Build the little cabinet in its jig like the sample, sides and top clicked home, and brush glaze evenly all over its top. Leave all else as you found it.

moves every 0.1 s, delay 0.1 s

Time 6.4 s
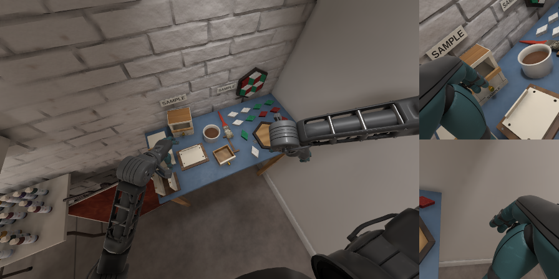C561 R578632308502599516599501487096t515488623i521606624m504606625r487607622e623537283 L461642310513599510490511401096t515512623i521394624m504394625r487393622e424640206

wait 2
R498502498499501502500
R496505495497502505500e503502498
R493507492495504508500e505503496
R489509489494505510500e506505496
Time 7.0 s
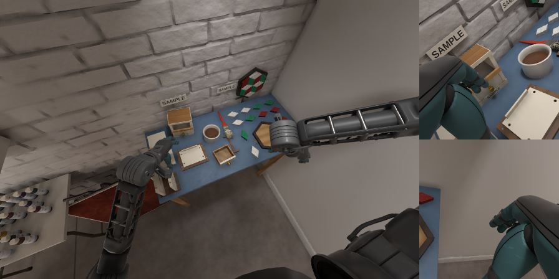C561 R577633307498599514599504485096t515488623i521606624m504606625r487607622e623537282 L461642310513599510490511401096t515512623i521394624m504394625r487393622e424640206

R484511485493506513500e508508495
R479512483491508517500e511509493
R474511482490510521500e512510491
R467508482489512524500e513513491
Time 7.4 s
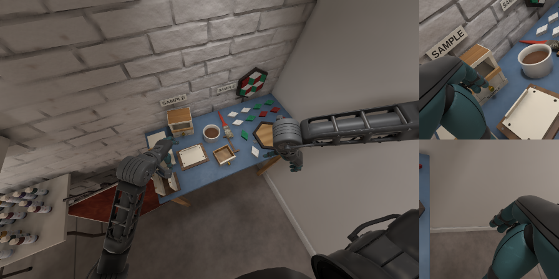C561 R569637300480598505594521474096t515488623i521606624m504606625r487607622e627540280 L461642310513599510490511401096t515512623i521394624m504394625r487393622e424640206

R460505482489513526500e514516491
R455500485489515529500e515519489
R450492489489518532500e514521488
R445484495489520534500e515523488
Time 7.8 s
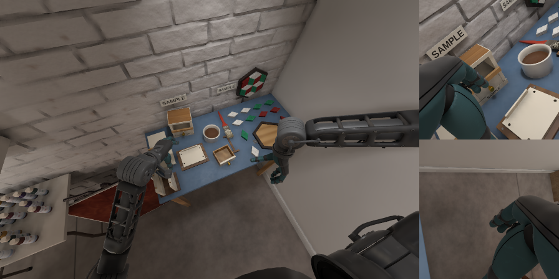C561 R548638292439579498568551448096t515488623i521606624m504606625r487607622e634548275 L461642310513599510490511401096t515512623i521394624m504394625r487393622e424640206

R444476503490522535500e514527488
R445469512490525536500e512528489
R450462522489528536500e511530489
R457458532488531535500e508534490
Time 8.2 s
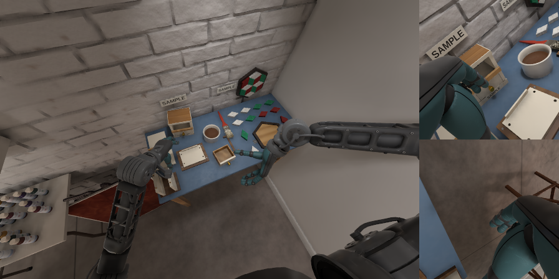C561 R526627294412545513521563425096t515488623i521606624m504606625r487607622e638557272 L461642310513599510490511401096t515512623i521394624m504394625r487393622e424640206

R466457541488533534500
R477460548487535532500
R488466553484535528500
R497477555481535525500
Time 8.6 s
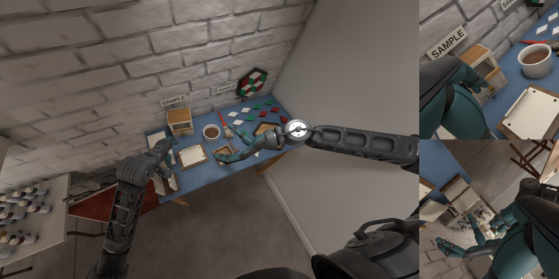C561 R511606316419504558447537424096t515488623i521606624m504606625r487607622e640574267 L461642310513599510490511401096t515512623i521394624m504394625r487393622e424640206

R504488552479535521500
R509502547476534517500
R511514540473531513500e489535501
R509523531471527510500e485538502
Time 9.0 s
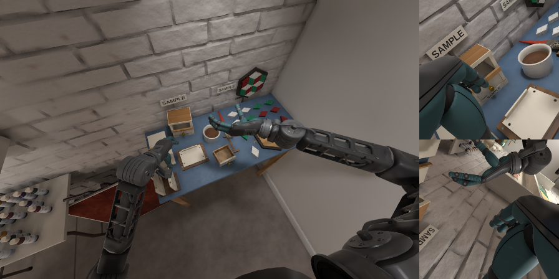C561 R514602336451508587413499451096t515488623i521606624m504606625r487607622e638587267 L461642310513599510490511401096t515512623i521394624m504394625r487393622e424640206

R504531522467524507500e482537505
R498532511467519504500e479533508
R492532500468514502500e478529510
R486532489468509500500e477526512
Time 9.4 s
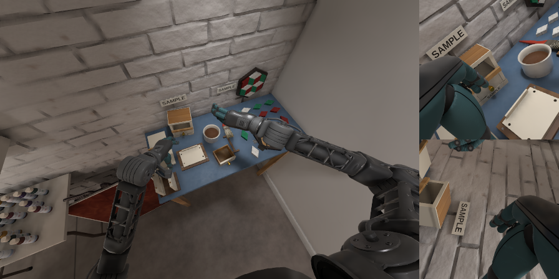C561 R516617346482552584403475495096t515488623i521606624m504606625r487607622e628605270 L461642310513599510490511401096t515512623i521394624m504394625r487393622e424640206

R481529478469504498500e476522513
R478524471471499496500e475519513
R478520465473496495500e475516513
R479515461475493494500e475514513
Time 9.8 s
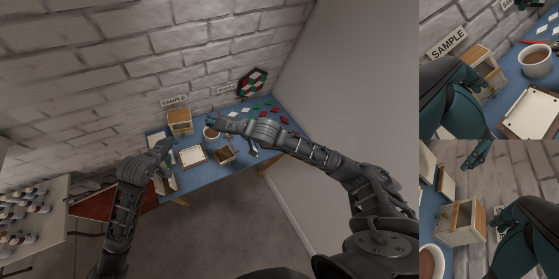C561 R510629336488581557402480509096t515488623i521606624m504606625r487607622e620612274 L461642310513599510490511401096t515512623i521394624m504394625r487393622e424640206

R480509460477491494500e476511513
R483504461480490494500e477508512
R486501463483489494500e479507511
R489499466485489494500e481506510
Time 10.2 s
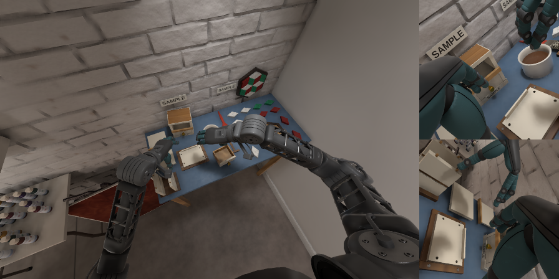C561 R501634316492597522400492499096t515488623i521606624m504606625r487607622e608618281 L461642310513599510490511401096t515512623i521394624m504394625r487393622e424640206

R492498469488489495500e483504508
R494496475490490496500e486503507
R496496480492492496500e488502506
R498497485495494497500
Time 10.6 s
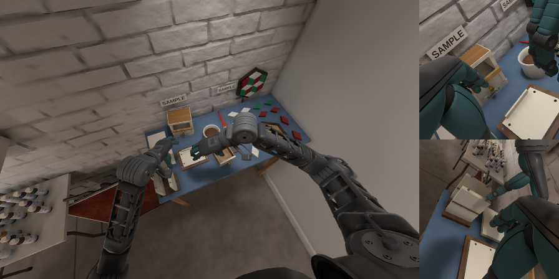C561 R498634304497600506401498485096t515488623i521606624m504606625r487607622e602619284 L461642310513599510490511401096t515512623i521394624m504394625r487393622e424640206

R499498491497496498500
R500499495
R500500499499500500500
hold
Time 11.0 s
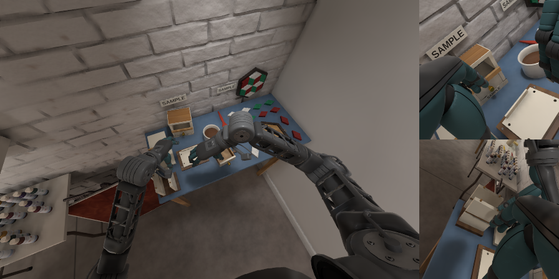C561 R497633299500600501402500479096t515488623i521606624m504606625r487607622e600619285 L461642310513599510490511401096t515512623i521394624m504394625r487393622e424640206

hold
hold
R497500499t500510501i500490501m500489500r500489500 L498499497500502501500t500490501i500510501m500511500r500511500
R494501498500499500500t500512501i500488501m500488500r500488500 L496498494500504502500t500489501i500512501m500512500r500512500
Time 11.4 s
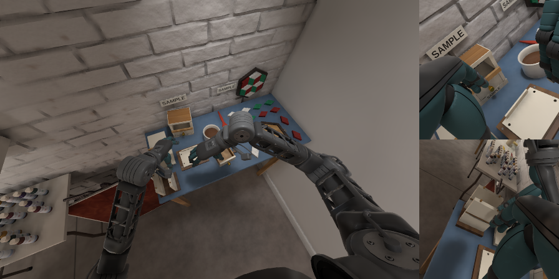C561 R497633299500600500402500479096t515488623i521605624m504606625r487607622e600619285 L461642310513599510490511401096t515512623i521395624m504394625r487393622e424640206

R491501497t500513501i500486501m500488500r500489500 L493497491500507504500t500487501i500513501m500512500r500512500
R490501498500499500500t500512500i500489500m500488500r500488500 L491496489500509505500t500488500i500511500m500512500r500512500
R486502497500498500500t500512500i500488500m500488500r500488500 L488494485501511506500t500488500i500511500m500512500r500512500
R481503495500497500500t500512500i500490500m500488500r500488500 L486493482501513507500t500488500i500510500m500512500r500512500
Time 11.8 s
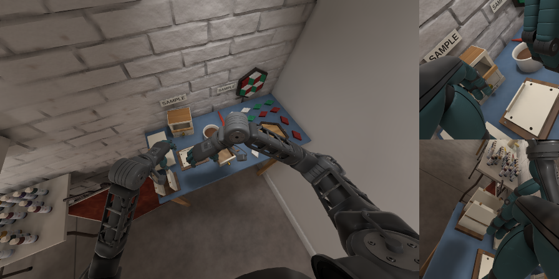C561 R493633298500600500403500478069t515504624i521588626m504590625r488590622e597620286 L457641306508599509478511403069t515496625i521412626m504411625r488410622e420639204

R478503493500497500500t500512500i500489500m500488500r500488500 L484493479501515508500t500488500i500511500m500512500r500512500
R478503493t500510499i500495499m500497499r500494500 L483493479501516508500t500495500i500502500m500501500r500505500
R477504494500498500500t500501500i500496500m500496500r500496500 L483493478502516508500t501480497i500511499m500505499r500505500
R476504493500497500500t500501500i500498500r500498500 L483493477502516509500t500498500i500503500m500503500r500502500
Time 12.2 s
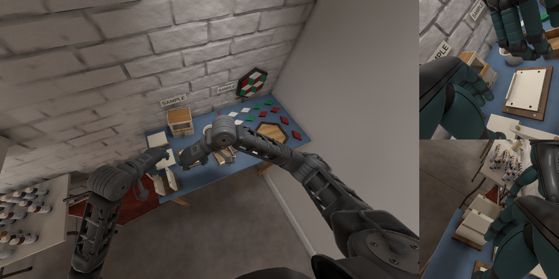C561 R484635295500600500403500474045t515518624i521577625m504578625r488578622e588622288 L450638297498599511456509411048t515484624i521421626m504421625r488422622e410635198

R475505493500497500500t501516497i500489498m500493499 L482494477503517509500t501487498i500511499m500507499
R476506493500497500500t500502500i500499500m500498500 L482496477503517508500t499507501i500498500m500501500
R476506493500497500500 L482499476504516507500
R476506493500497501500 L483502477505516507500
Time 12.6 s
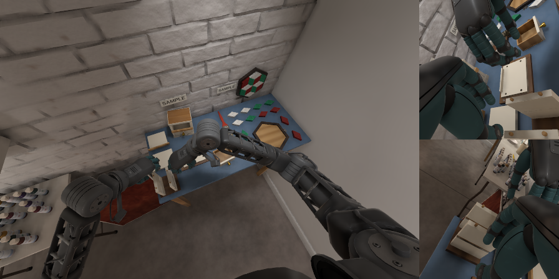C561 R472638292501600500405500469037t515522624i521573625m504575625r488576622e575623289 L440635285488597519431506427038t515478624i521426625m504425625r488424622e397627185

R477506494501497501500 L483504477505517508500
R479507494501497500500 L482505477505516507500e488483466
R480507494500498500500t500499500 L483506478505515506500
R482507494500498500500 L484508480505514506500
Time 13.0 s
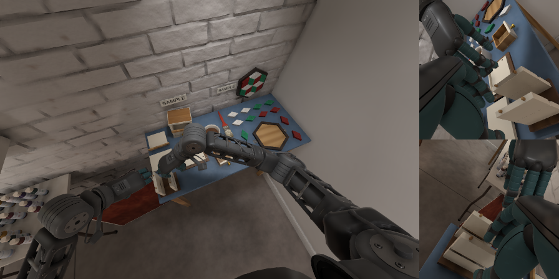C561 R462641289500600500406500465041t515519624i521575625m504575625r488576622e567624289 L432637276484594530416503446042t515482624i521425625m504424625r488424622e392619170

R485506496500498500500 L487507484504512505500
R489504498 L490505487503510503500
R493503499500499500500 L492503490503507502500
R494502498 L494503493502505502500
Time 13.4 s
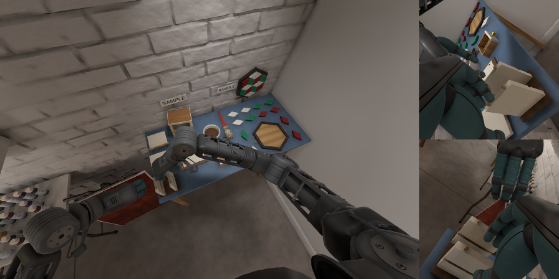C561 R458642288500600500407500463042t515518624i521575625m504575625r488576622e562624289 L428639270484591537409501459042t515482624i521425625m504424625r488424622e390614162

L497502496
L499501499500501501500
hold
R500501500
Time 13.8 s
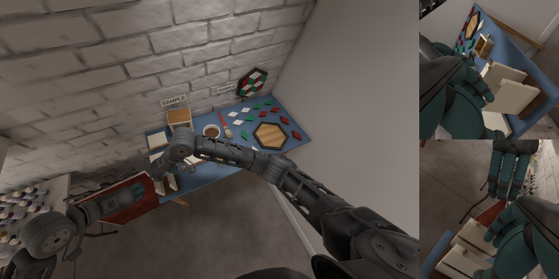C561 R456643287500600500407500463042t515518624i521575625m504575625r488576622e561624289 L427640269484591539407500463042t515482624i521425625m504424625r488424622e390612159

hold
R500500500e505490510
Re510477521
Re511470525
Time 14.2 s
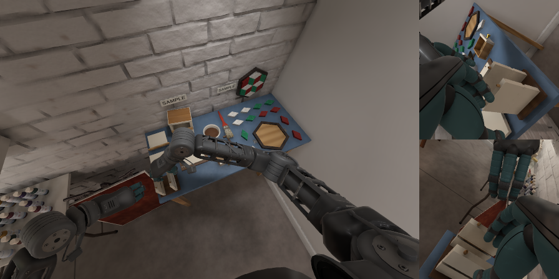C561 R456643287500600500407500463042t515518624i521575625m504575625r488576622e563619293 L427640269484591539407500462042t515482624i521425625m504424625r488424622e390612159

R500499501500500501500e510469524
Re508468522
Re505466520
Re503466517
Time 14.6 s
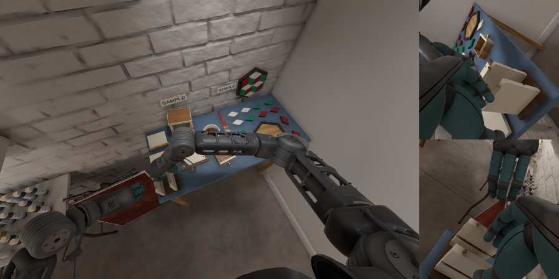C561 R456643287500600500407500463042t515518624i521575625m504575625r488576622e566609301 L427640269484591539407500462042t515482624i521425625m504424625r488424622e390612159

Re501466515
Re500465514
Re498464512
R499499500e497464510
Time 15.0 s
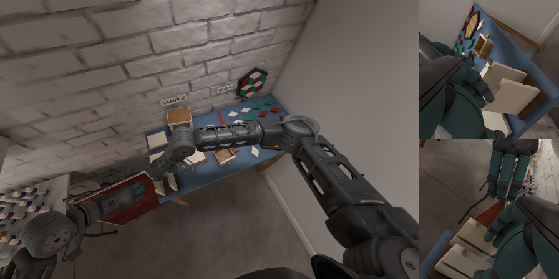C561 R456643287500600500407500463042t515518624i521575625m504575625r488576622e567594308 L427640269484591539407500462042t515482624i521425625m504424625r488424622e390612159

Re495464508
R500500500500499500500e494465506
Re492465504
R500499500e490465502
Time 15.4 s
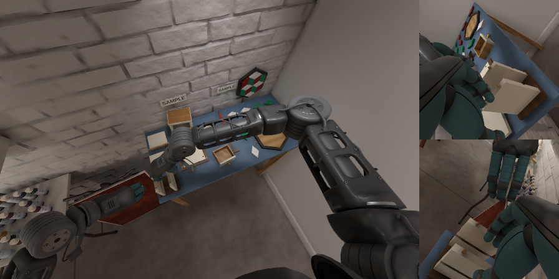C561 R456643287500600500407500462042t515518624i521575625m504575625r488576622e564574312 L427640269484591539407500462042t515482624i521425625m504424625r488424622e390612159

Re490464500 Le500497499
R500504501t500505500i500495500m500495500r500495500 L500500500
R500511500
R499520499i500495500m500495500r500495500
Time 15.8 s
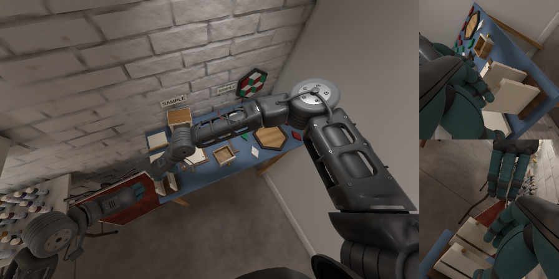C561 R456645288500600500407500463038t515520624i521573625m504573625r488574622e561566312 L427641269484591539407500462042t515482624i521425625m504424625r488424622e390612159

R498529498t500504500i500495500m500495500r500495500e492516499
R499532498500499500500t500504500i500495500m500495500r500495500e493514499
R500527499i500495500m500495500r500495500
R499519500t500504500i500495500m500495500r500495500
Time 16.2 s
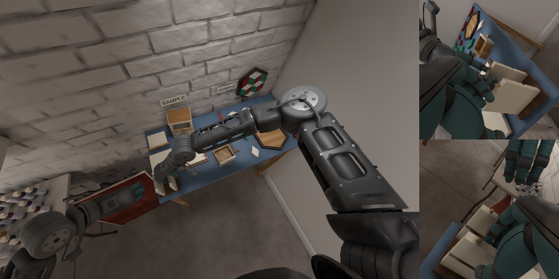C561 R456656287500600499408500462026t515525624i521567625m504567625r488567622e558571312 L427640269484591539407500462042t515482624i521425625m504424625r488424622e389612159

R500513500t500504500i500495500m500495500r500495500
R500507500t500504500i500494500m500495500r500494500
Rt500504500i500494500m500495500r500494500
Rt500504500i500494500m500495500r500494500
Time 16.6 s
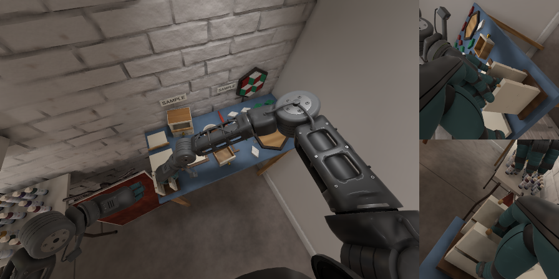C562 R456662283500600499408500461015t515530624i521559626m504560625r488560622e558576309 L427641265483591539408500462042t515482624i521425625m504424625r488424622e391613155

Rt500504500i500494500m500495500r500494500
Rt500505500i500494500m500495500r500494500
Rt499500500i500499500m500495500r500494500
Rt501509498i500494498m500498499r500498499
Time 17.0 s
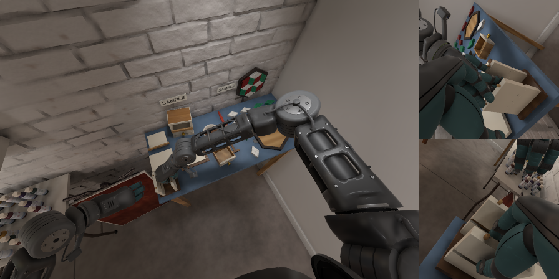C562 R456662283500600499408500461009t515531625i521555626m504555626r487554622e558576308 L427641265483591539408500462042t515482624i521425625m504424625r488424622e391613155

Rt503528489i499485493m500494496r501495498
R500501500t506543478i498476488m501490494r501494497
Rt506546473i497473485m501488493r501493497
R500498500i497472485m501487493
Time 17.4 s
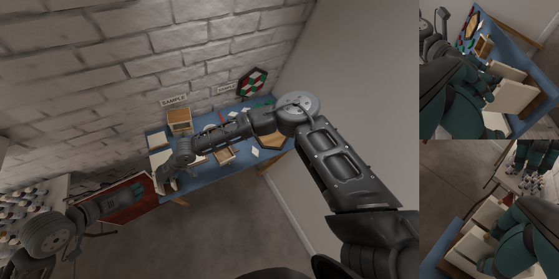C562 R456662283500600499408500461006t516533624i521554626m504554625r487553622e558576308 L427641265483591539408500462042t515482624i521425625m504424625r488424622e391613155

R500495500t506545474
R501489501500502500500r501492496
R502482502500504500500
R504480506500510500500
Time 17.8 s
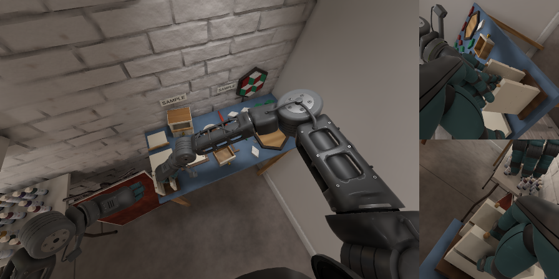C562 R456658284500600499407500463005t516534624i521555626m505554625r487552621e558575309 L427641265483591539408500462042t515482624i521425625m504424625r488424622e391613155

R508485510500520500500i497470484r501495498
R512492513500528500500e519495501 Le501500500
R514497515499532500500e525514501 Le501500499
R514500516499535500500e524520500
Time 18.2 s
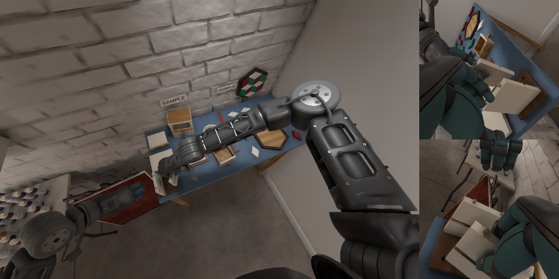C561 R461652293500600499400500501005t517534624i521555626m505553625r487551621e566570312 L427640269484591539407500462042t515482624i521425625m504424625r488424622e390612159

R513499517500536500500e518519499
R512499518500537501500e512519498 L501500501
R513500518500536501500t503544474i497470483m500488494e506515498 L504501502
R514500518500536500500 L509504505
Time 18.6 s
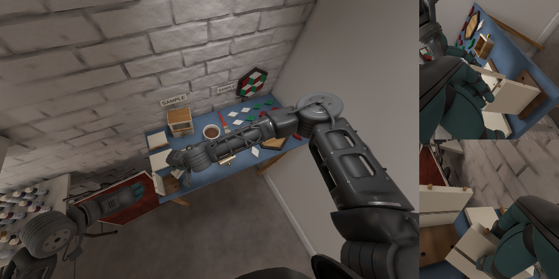C561 R466652300499600499415500553005t517534624i521555626m504553625r487551621e572577312 L427640269484591539407499462042t515482624i521425625m504424625r488424622e390613160

R514499517500536500500 L514506508
R513499517500536500500 L518508511
R513500517500536500500e489508499 L520509512
R514500517500536499500e487507499 L521509512
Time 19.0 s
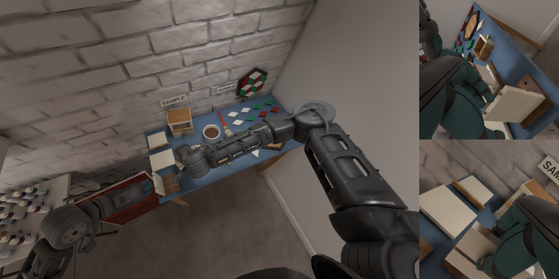C561 R473652308499600500456500590005t517534624i521555626m503553625r487551621e570583311 L435644274484591539407499463042t515482624i521425625m504424625r488424622e392618166

R514500517500535499500e486509498 L520508511
R514501517500535500500e487505499 L516507509
R513500517500536500500e484502499 L510504506
R513499517500536500500e484505498 L505502503
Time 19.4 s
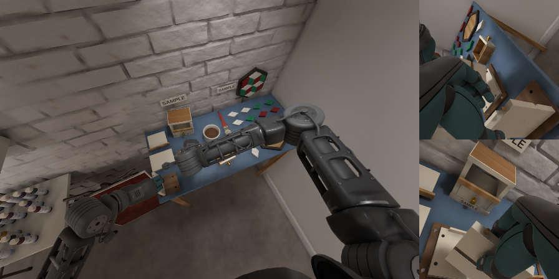C561 R478652315499600500501500600005t517534624i521555626m503553625r487551621e566585310 L442647277484591539407499463042t515482624i521425625m504424625r488424622e394623171

R513500517500535500500t502544475e487509497
R514501517499535500500e488509497
R514500517499536500500e488504498
R513500517500535499500e487497499
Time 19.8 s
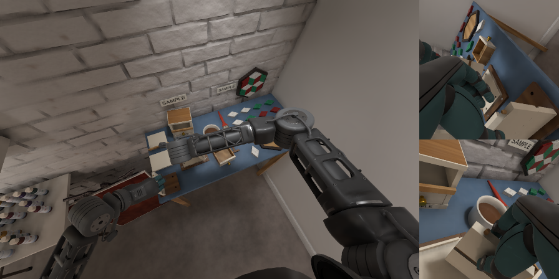C561 R485652323499600500559501581005t516534624i521555626m503553625r487551621e559588309 L442647278484591539407499463042t515482624i521425625m504424625r488424622e395624172

R513502517500533499500e486488501
R511503514500527500500e488484502
R507502510501519500500e493489501
R504501505500511500500
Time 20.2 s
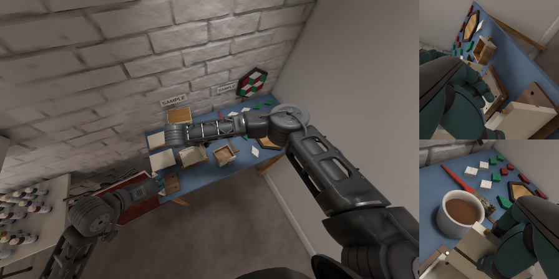C561 R489653329500600500585500553005t516534624i521555626m503553625r487551621e555584309 L442647278484591539407499463042t515482624i521425625m504424625r488424622e395624172

L500500500
hold
hold
hold
hold
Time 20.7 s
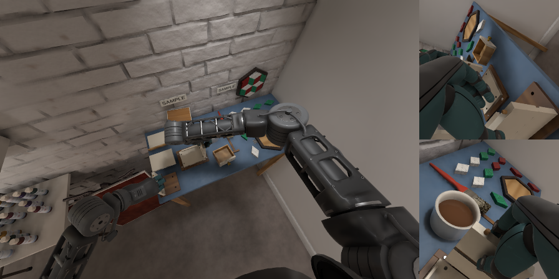C561 R490653330500600500588500548005t516534624i521555626m503553625r487551621e554583309 L442647278484591539407499463042t515482624i521425625m504424625r488424622e395624172

R497503500502499500500 L500506501500500499500t500495500i500505500m500504500r500505500
R495505500503498500500 L499513502
R495505499502498500500t501544475i497469483m502488493 L498521503500499499500t500495500i500505500m500504500r500505500
R496504499 L498526505t500496500i500504500m500504500r500504500
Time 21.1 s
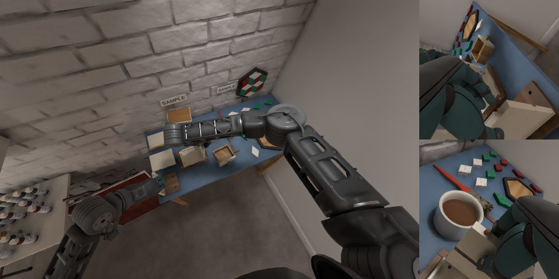C561 R488655330500600502587499549005t516534624i521555626m503553625r487551621e552584309 L442652279485591539407501462033t515477624i521429625m504428625r488429622e396625171

R498503500501499500500 L498525505i500501500m500501500
R500503500 L498520504t501486496i500508498m500504499
R500503500500500500500 L498513503t501495499i500503500m500501500
R500504500 L499508502t501487496i500508498m500504499
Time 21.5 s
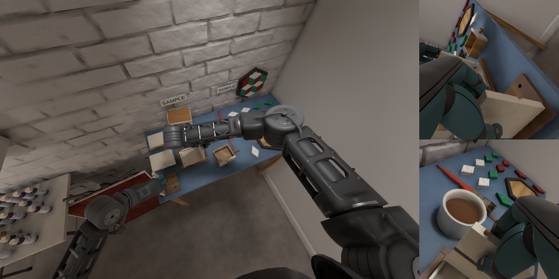C561 R488656330500600503587498550005t516534624i521555626m504553625r487552622e552585309 L441661280485591539408501462019t515467622i521436624m504432624r488432622e398626171

R500504500 L500504501t500503501i500498500m500500501
R500503500 Lt499507502i500496501m500500501
R500503500
hold
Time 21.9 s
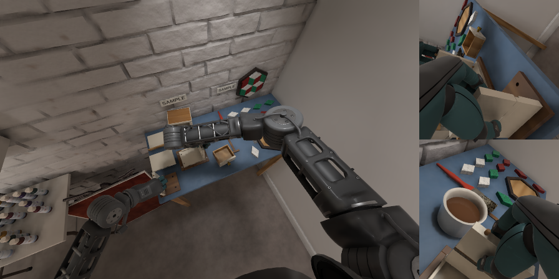C561 R488657330500600503587498550005t516534624i521555626m504553625r487552622e552585308 L441662281485591539408501462025t515472624i521433625m504432625r488432622e398627171

hold
hold
hold
hold
